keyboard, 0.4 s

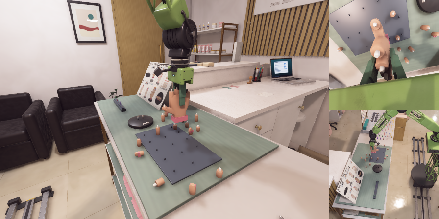R 53 198 549, 1 100 0, -41 0 91, 28. Base. Camera 362, -1 37 93, 100 3 0

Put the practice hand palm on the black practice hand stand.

> a12 f8 w1 i1 x28
